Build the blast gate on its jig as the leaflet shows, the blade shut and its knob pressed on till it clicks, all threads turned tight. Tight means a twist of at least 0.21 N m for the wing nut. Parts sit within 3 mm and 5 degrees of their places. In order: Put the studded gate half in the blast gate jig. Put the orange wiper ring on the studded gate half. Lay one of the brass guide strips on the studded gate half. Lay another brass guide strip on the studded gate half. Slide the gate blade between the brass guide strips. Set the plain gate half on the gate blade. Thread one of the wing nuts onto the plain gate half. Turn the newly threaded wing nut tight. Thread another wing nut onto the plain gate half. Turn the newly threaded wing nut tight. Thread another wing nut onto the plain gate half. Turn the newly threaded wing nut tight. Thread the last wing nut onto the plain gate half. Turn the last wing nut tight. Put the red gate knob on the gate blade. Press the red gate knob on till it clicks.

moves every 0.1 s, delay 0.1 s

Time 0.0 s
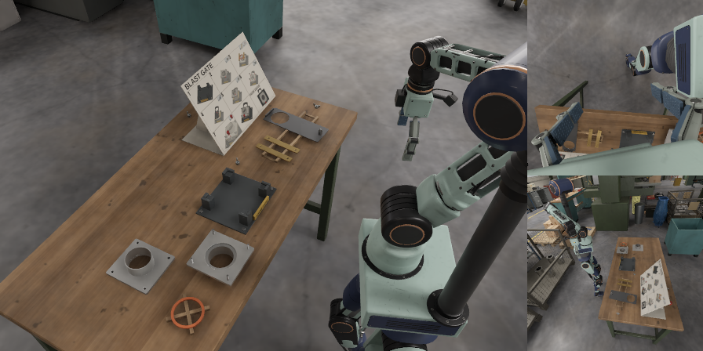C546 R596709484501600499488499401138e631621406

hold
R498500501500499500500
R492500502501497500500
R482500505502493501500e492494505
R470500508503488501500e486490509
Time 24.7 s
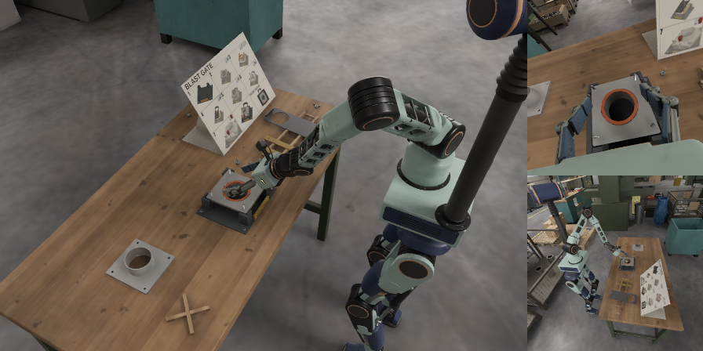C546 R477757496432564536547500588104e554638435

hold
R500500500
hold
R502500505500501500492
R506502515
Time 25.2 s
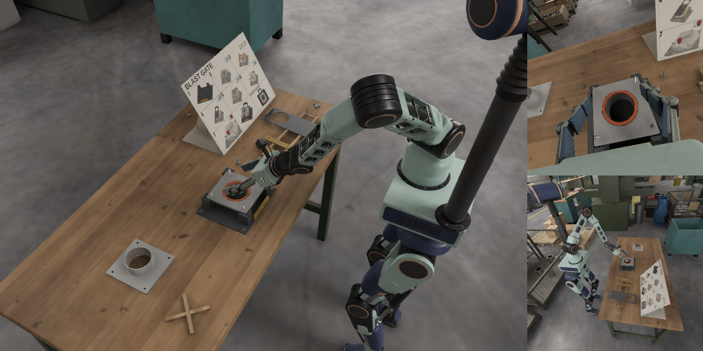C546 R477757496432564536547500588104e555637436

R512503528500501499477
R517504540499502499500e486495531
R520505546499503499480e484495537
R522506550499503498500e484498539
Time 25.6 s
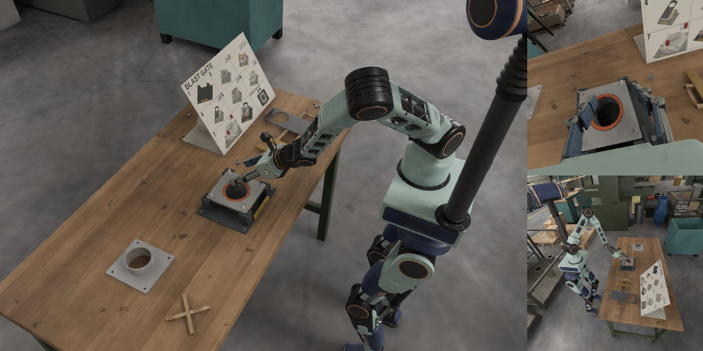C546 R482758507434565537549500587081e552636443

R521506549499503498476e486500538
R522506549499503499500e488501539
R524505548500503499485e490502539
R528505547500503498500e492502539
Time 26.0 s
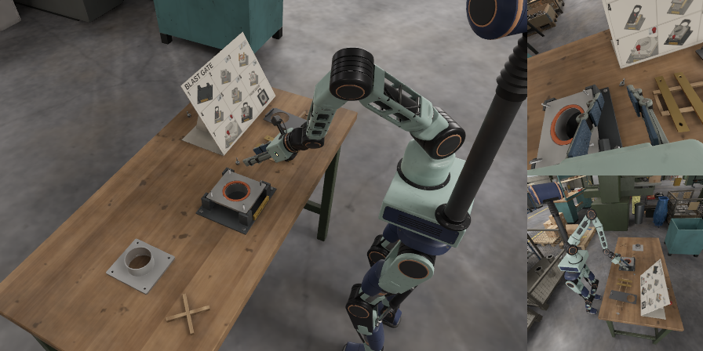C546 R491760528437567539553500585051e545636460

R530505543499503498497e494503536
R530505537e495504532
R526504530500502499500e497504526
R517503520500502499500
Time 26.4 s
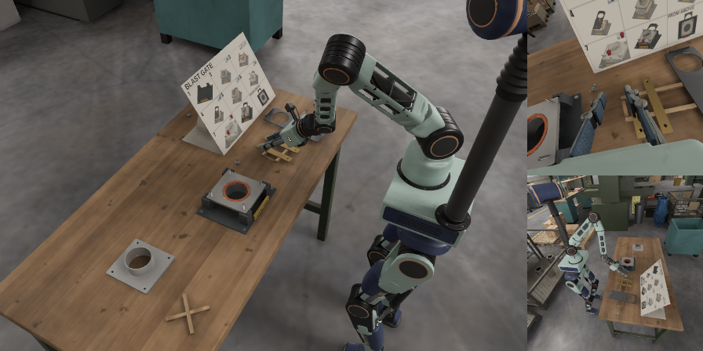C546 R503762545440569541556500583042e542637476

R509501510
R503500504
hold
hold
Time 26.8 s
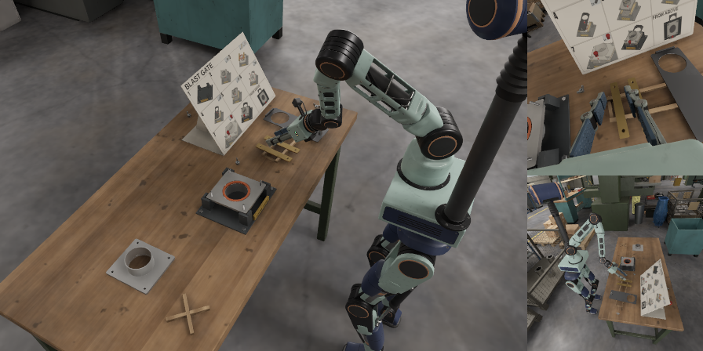C546 R509763552441569541557500582042e542637482

R500510498
R500519497499500500500
R499521498
R499520499
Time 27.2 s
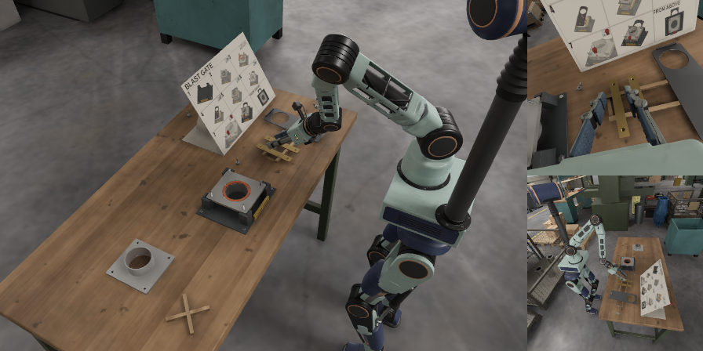C546 R509767552441569541557500582042e539641482

R500518498
R500515499
R500507500
hold
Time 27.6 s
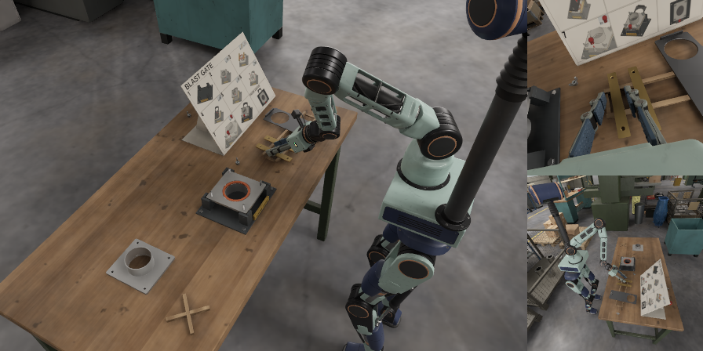C546 R509775551441569541557500582042e534649483

hold
R500500500500500500460
R500501500500500500460
R500500500500500500460
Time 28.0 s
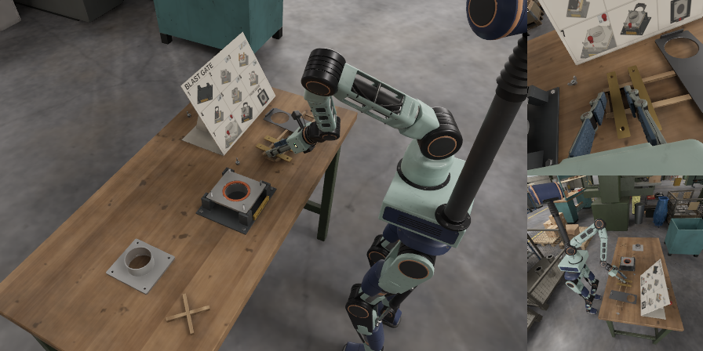C546 R509776551441569541557500582042e534650483

R500500500500500500465
hold
hold
hold
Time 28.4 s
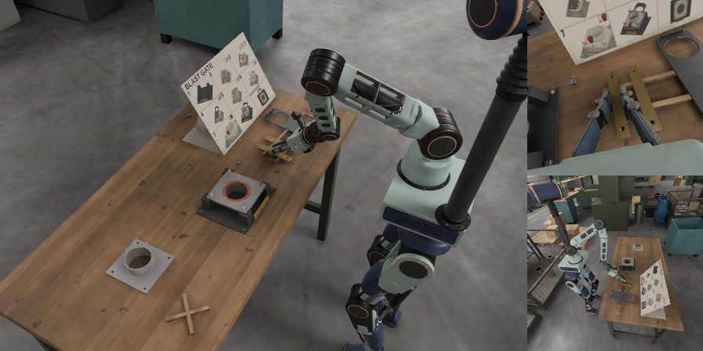C546 R509776551441569541557500582022e534650483

hold
R498489497
R495479492
R487476481500499500500
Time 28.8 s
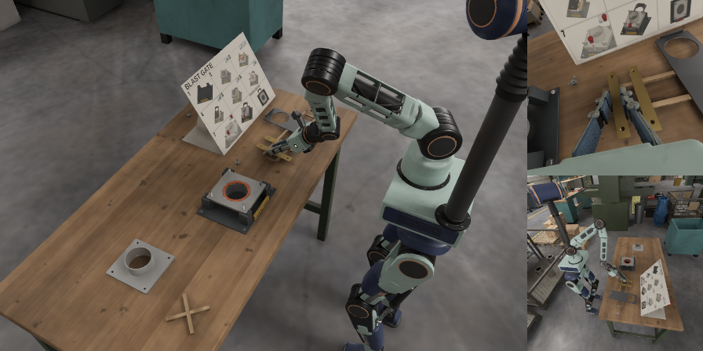C546 R509774551441569541557500582022e535648482

R479478469500498500500
R475480461500498500500
R476482459
R477482459500498501500
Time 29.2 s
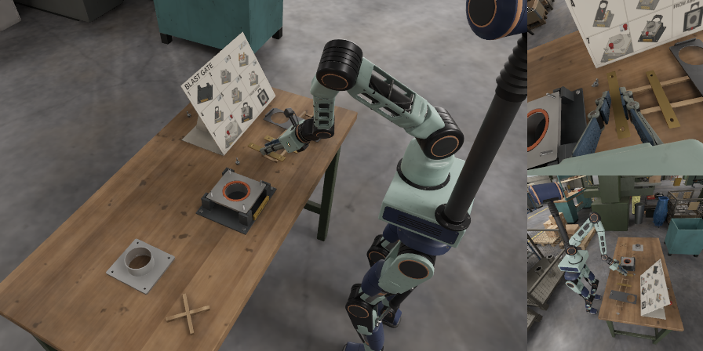C546 R501765539440570540555500583022e542637470

R477482459500497501500e521483473
R477483458500497500500
R477485456
R478490456500498500500
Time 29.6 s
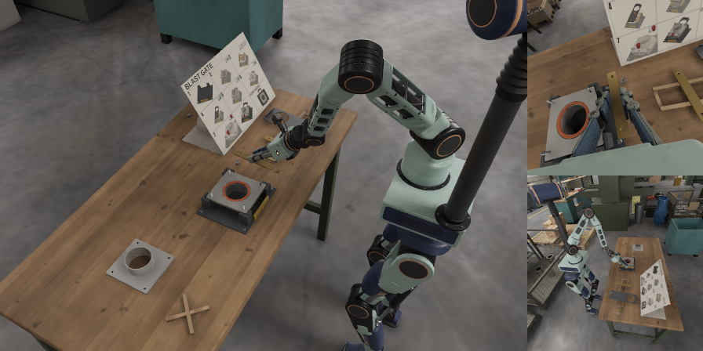C546 R490757521439570538553500585022e551630457

R477493455500497501500
R477497455
R477499455500498500500
R477500456500497500500
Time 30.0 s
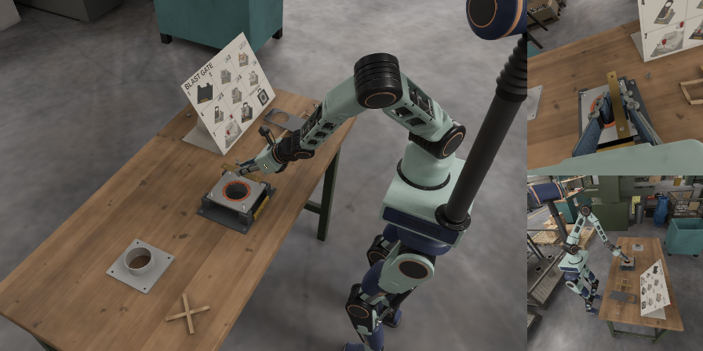C546 R480754502438569536550500586022e557631442

R479500460
R485502470
R491504482500499501500
R496504492
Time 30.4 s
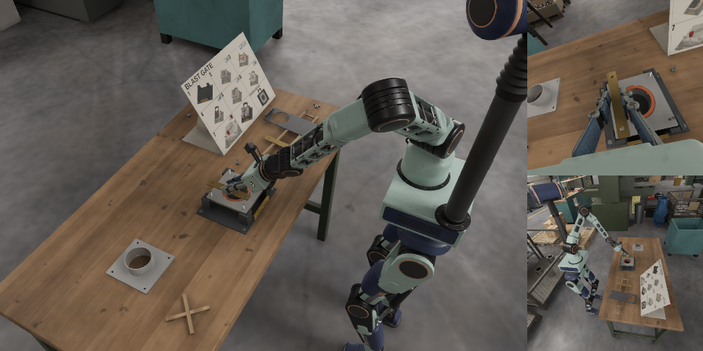C546 R472754486437569535548500588022e561636430

R499502498499499500500
hold
hold
R500505500501500501500e498506495
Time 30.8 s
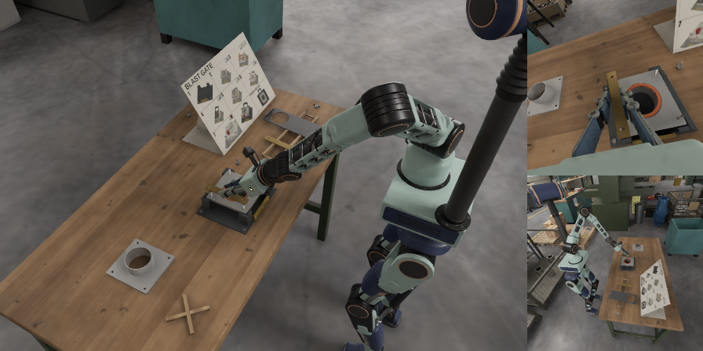C546 R470755483436569534547501588022e560637429

R501511499503501501500e496514489
R501513499502501501500e495514489
R500512499e494511494
R500512499
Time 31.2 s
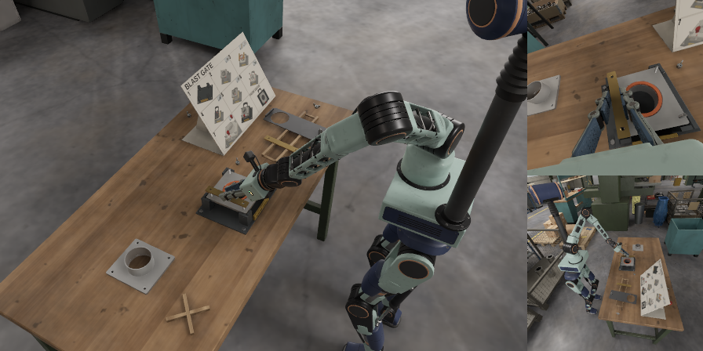C546 R470759483436568536548499588022e559642426

R500512500
R500510499
R500509499
R500506500
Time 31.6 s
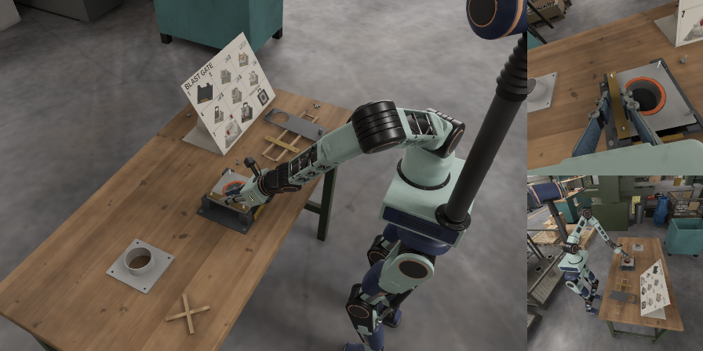C546 R470764483436568536548499588022e556646425

hold
hold
R500502500500500500514
hold
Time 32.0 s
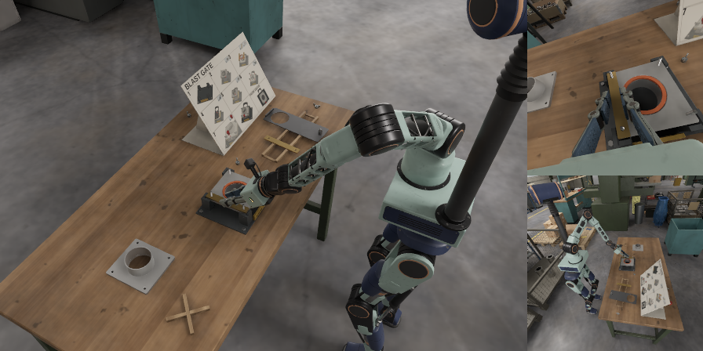C546 R470765483435567536548499588022e555647424

hold
hold
hold
hold
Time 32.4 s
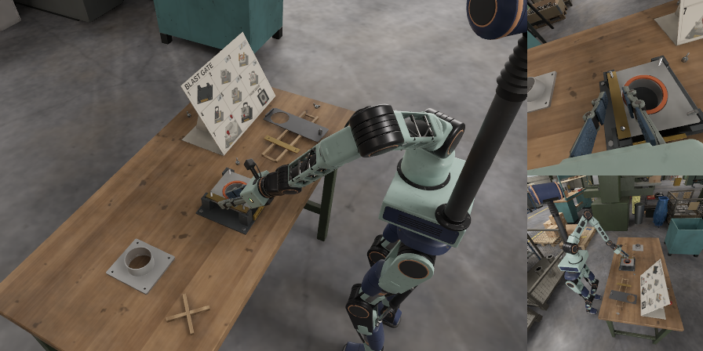C546 R470766483435567536548500588036e555647424

R501495500
R501485500
R500478500
R500477500
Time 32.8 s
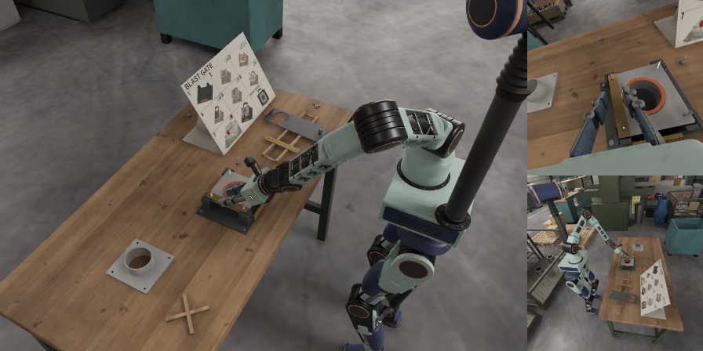C546 R470761483435567536548499588036e557645425

R499483500
R499492500
hold
hold
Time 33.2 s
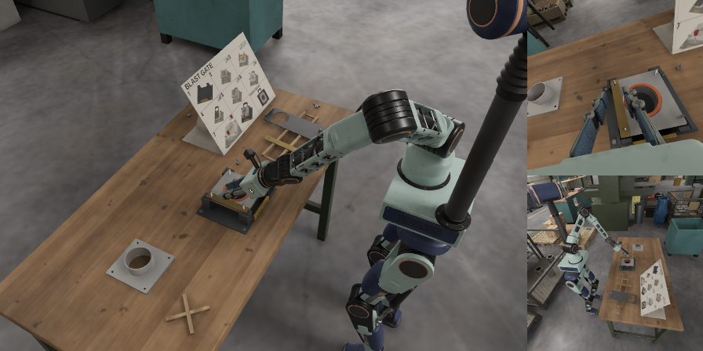C546 R470756483435568536548500588036e561639426

R500500500
R502500505
R506501514
R511502526500501499500
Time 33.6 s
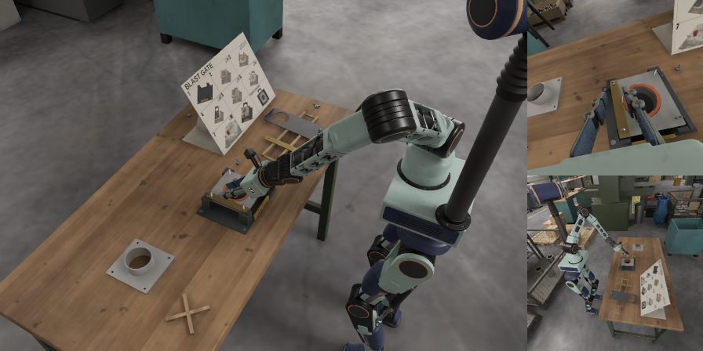C546 R471756484435567536548499588036e560639426

R516503537e488489529
R519504542500502500503e485489534
R521504546e485491535
R521504547499502500500
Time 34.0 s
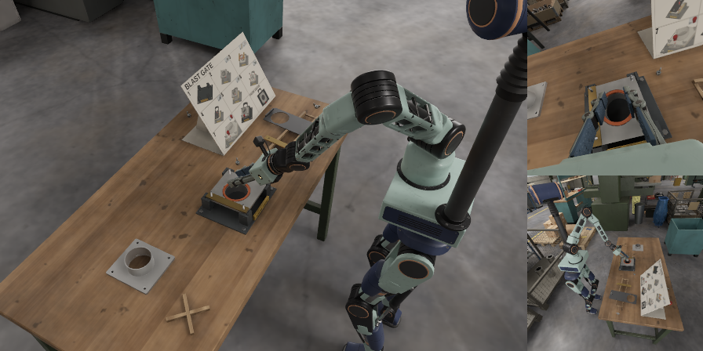C546 R478757500437568537550499587039e556636437

R520504546
R520504546500502500500
R521504546500502499500
R522504546500502499503
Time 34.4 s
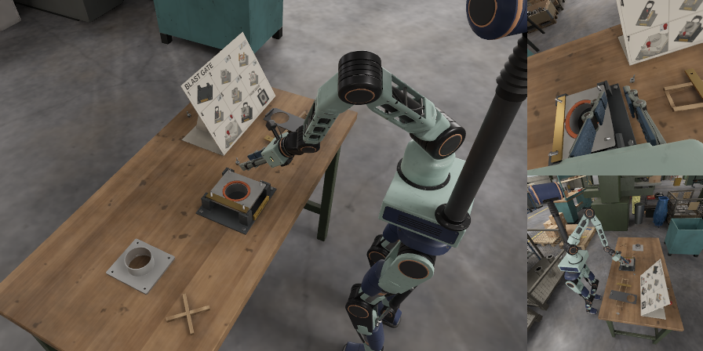C546 R488759520438568538552500585039e549634452

R522504547e490501539
R523504547500502500500e491502540
R524504546500502500500
R526504544500502499500
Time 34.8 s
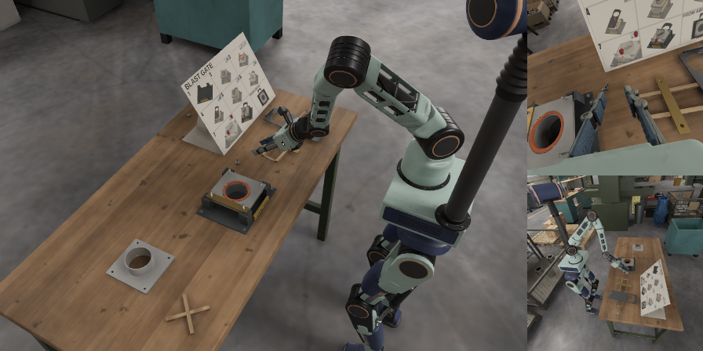C546 R498761540439569539554500584042e545635469

R529504543500502499500
R530503539500502500500
R530503532
R525503524500501500500
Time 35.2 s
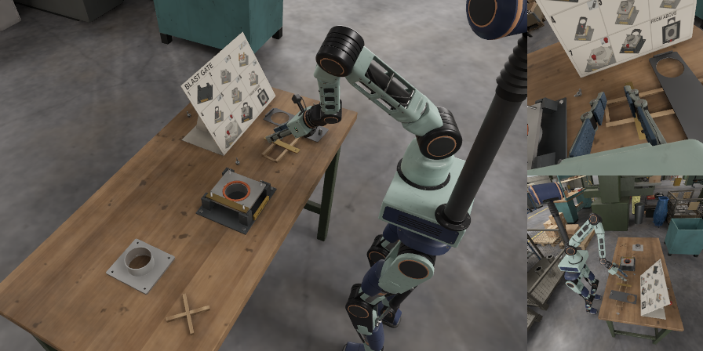C546 R509762556440569540556500583042e543637485

R518502516
R510501508500501499500
R503500503
hold
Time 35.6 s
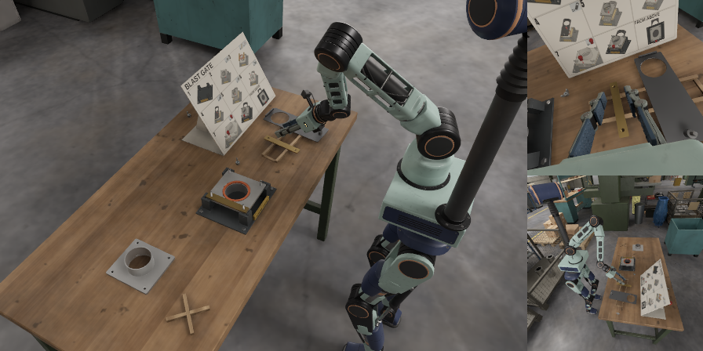C546 R518763563441570541557500582042e543639492

hold
R500500500
R500505499
R499514498500500501500
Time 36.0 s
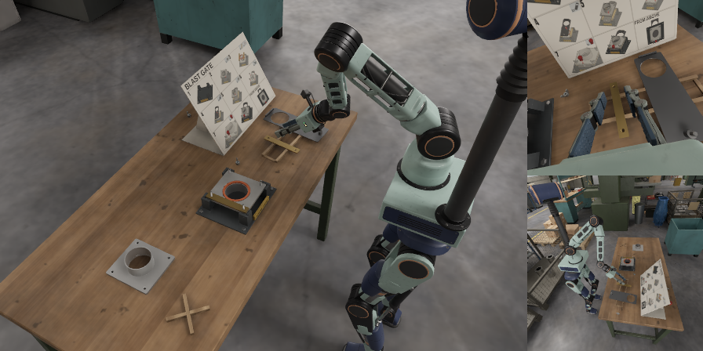C546 R517763563441570541557500582042e543639492

R498520498
R499522498
R499519498
R499516499e493514507
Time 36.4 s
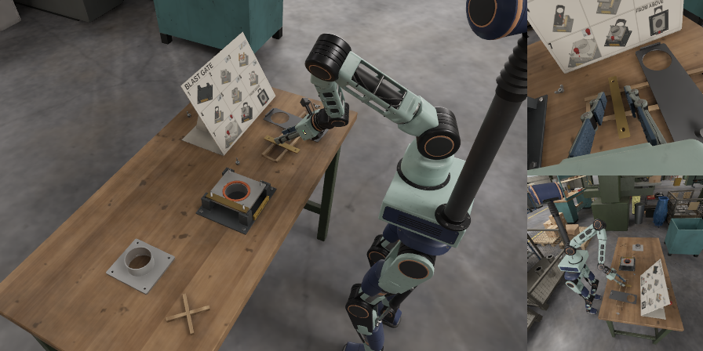C546 R517772562441569541557500582042e538646494

R501511500e496509506
R501505500
hold
hold
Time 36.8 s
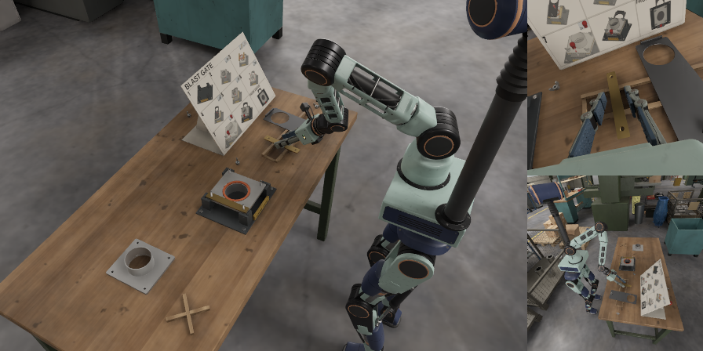C546 R517776562441569541557500582042e535651495

R500500501500500500460
R500500501500500500460
R500500500500500500460
R500499500500500500466
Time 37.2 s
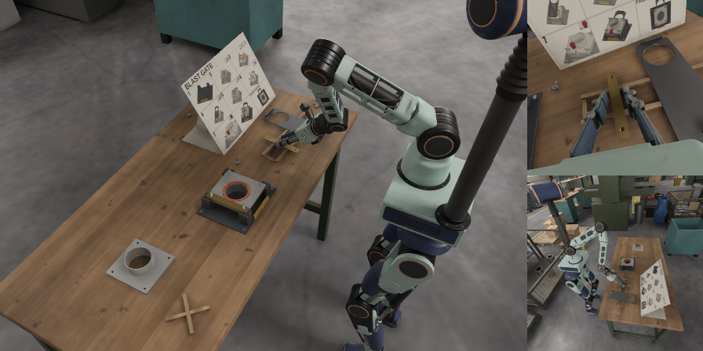C546 R517776562441569541557500582029e535651495

hold
hold
hold
hold
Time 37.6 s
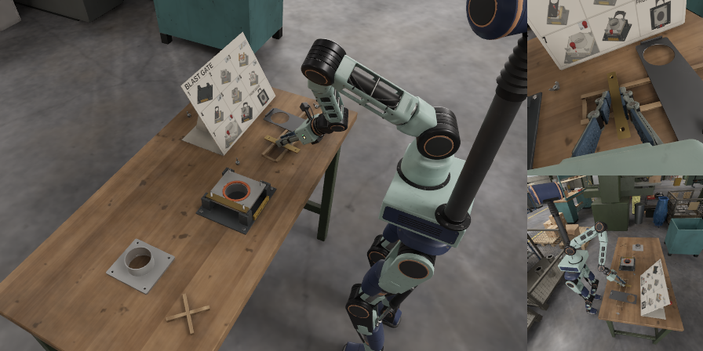C546 R517776562441569541557500582022e535651495

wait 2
R495492493500499500500
R488483484
R480480473500499500500
R473482464500498500500
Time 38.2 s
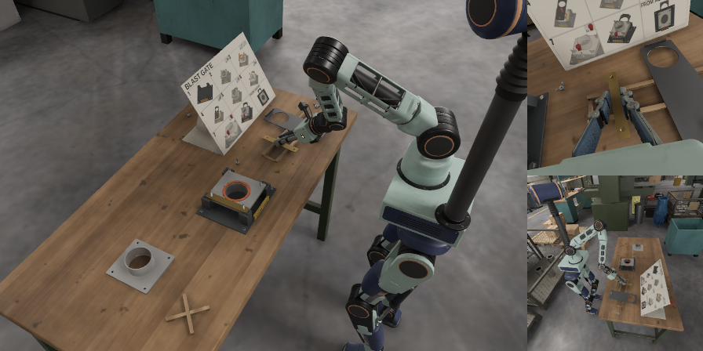C546 R514772559440569541556500583022e537647492

R469483459500497500500
R470483458500497500500
R472483457500497500500
R474483457500497500500
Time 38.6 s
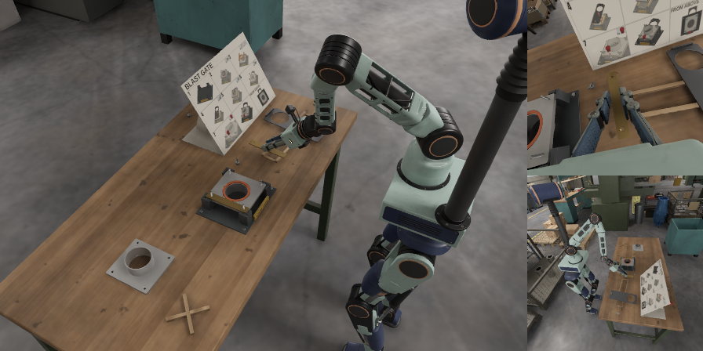C546 R502765543439569538553500585022e542637475

R476482456500497501500
R478483455499497501500
R479484455
R481487458500498500500e518491474
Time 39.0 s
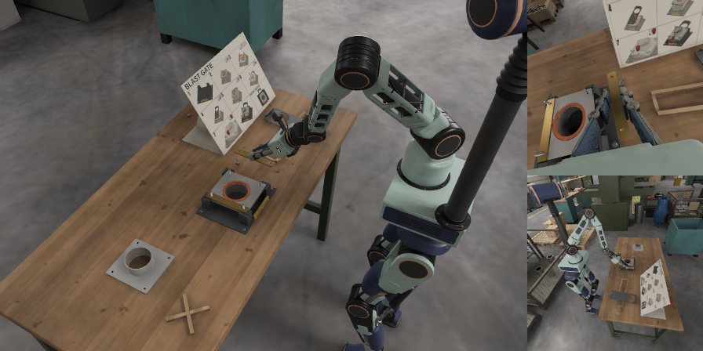C546 R491757524437569536550500587022e550630461

R486495469500498500500
R490502479
R496504491500499501500
hold
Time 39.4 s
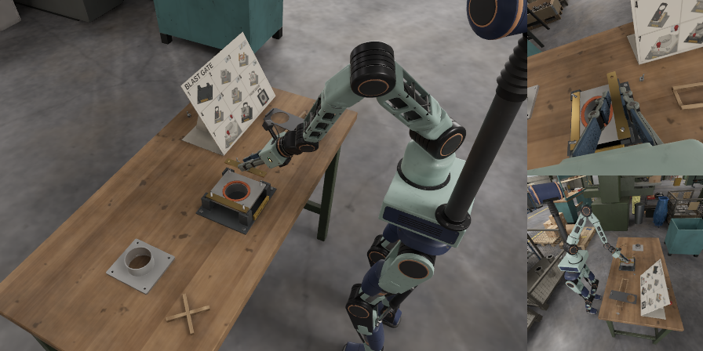C546 R484754510437569534548500588022e555629451

hold
hold
R500507498501500499500
R501514497502501500500
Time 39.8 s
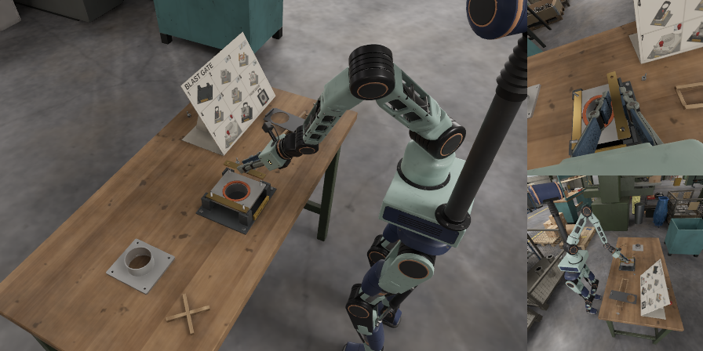C546 R484755509436569534547501588022e554629451

R500515498
R500513499
R500512500
R501512500
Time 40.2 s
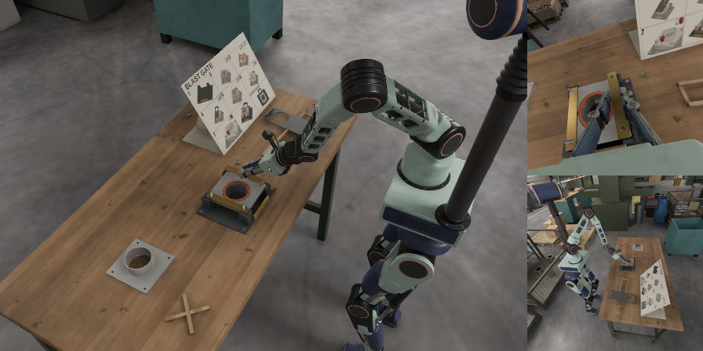C546 R484761508436568536548499588022e550636447

R501510500
R500509501
R500505501
R501502500500500499500
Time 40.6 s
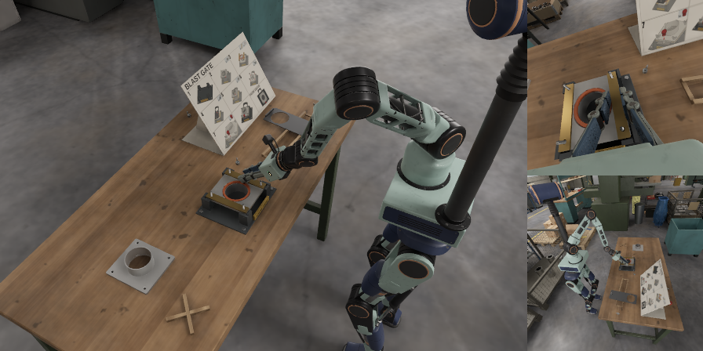C546 R484765509436568536548499588022e547640446

hold
hold
R501503500500500499514
hold
hold
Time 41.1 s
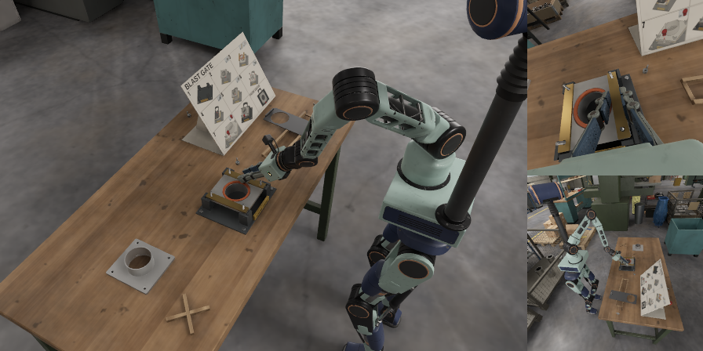C546 R484766509436568536548499588024e547640446

R500501500
R500495500
R500485500
R500478500
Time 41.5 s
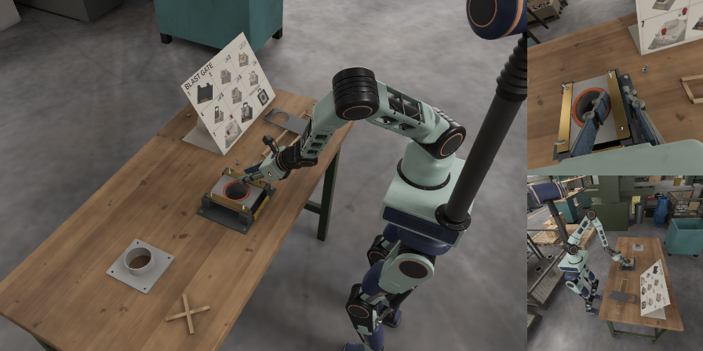C546 R484765509436568536548499588036e547639446

R501477500
R500484500
R500493501
hold
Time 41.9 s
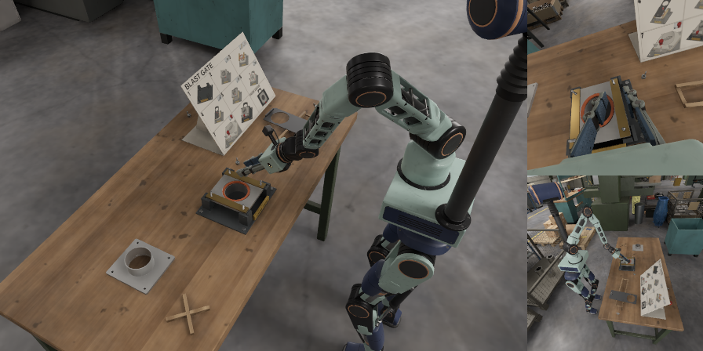C546 R484756509436569536548499588036e553632447

hold
hold
R503501510500500500506
R507501522500501500517e494498519
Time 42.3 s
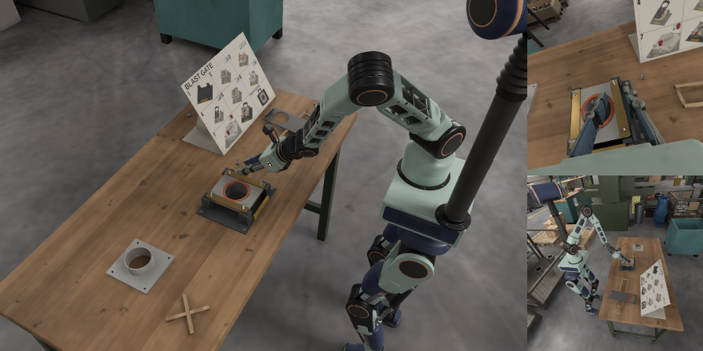C546 R484756509436568536548499588036e554631448

R511502535e491498529
R514503543500501500517e489500534
R517504548500502500500e488501538
R519504549500502500518e490502538
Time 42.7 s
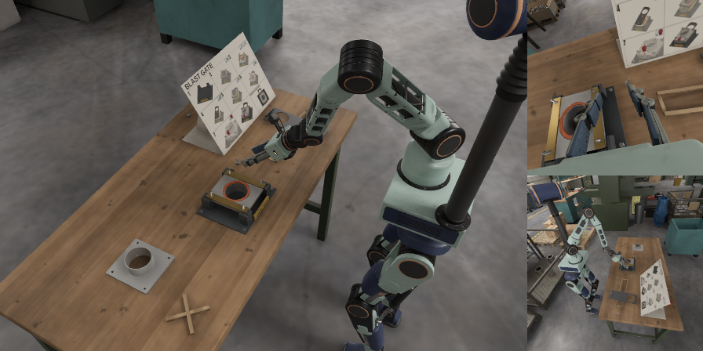C546 R490757525437569537550499587065e550631459

R522504548
R525503546500501500513
R527503544500502500500
R530504544500502500508
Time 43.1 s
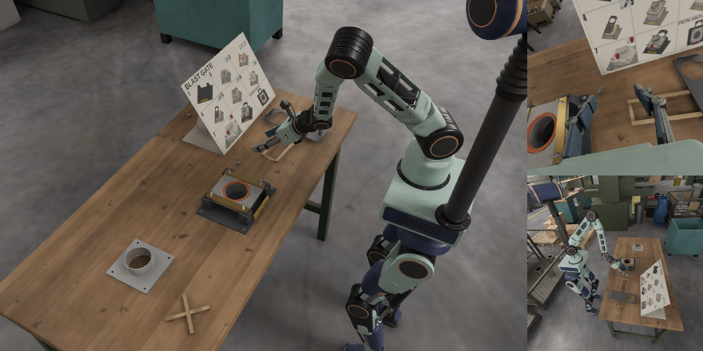C546 R500759545438569538551499586084e546632475

R530504542500502500500
R531504542500502500507
R532504542500502500500
R533504543500502500507
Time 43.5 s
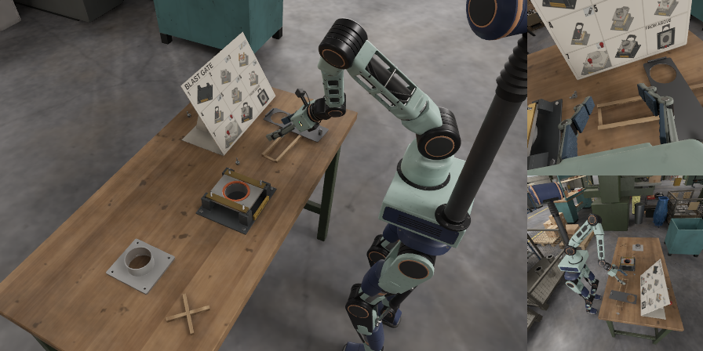C546 R513761563439569539554500584097e545636491

R533504543
R531504540500502499506
R530503539
R526502534500501500500
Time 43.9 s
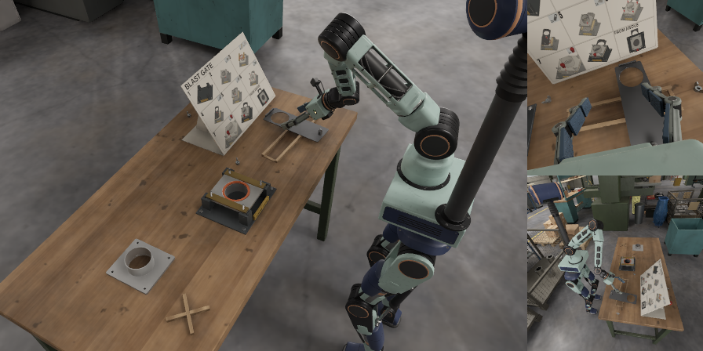C546 R526762579440569540556500583109e547640507

R519502524500501500500
R511502514
R505500506
hold
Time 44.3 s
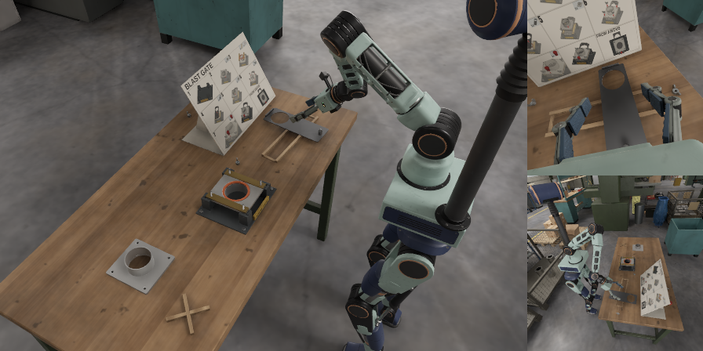C546 R535764590440569541557500582109e550643517

R500500500
hold
hold
hold
R498510499
